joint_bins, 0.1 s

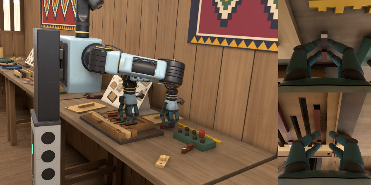R joints 84 30 -105 132 -106 81 1, 275 -55 874, 0 -1 -100, 22 -97 1, 22, tips 19 -19 131, 19 19 131, -19 19 131, -19 -19 131. L joints 75 -4 -93 52 -101 79 -25, 521 -41 828, 0 0 -100, 14 -99 0, 9, tips 19 12 130, 19 -14 131, -19 -13 131, -19 12 131. Torso joints 698. Base. Camera -260 -1290 1313, 42 88 -22, 91 -42 6

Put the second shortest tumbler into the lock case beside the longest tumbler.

131 147 126 127 129 125 103 55 128 128 128 128 128 128 128 128 128 128 128 128 133 138 129 149 130 133 116 0 128 128 128 128 128 128 128 128 128 128 128 128 128 128 128 128
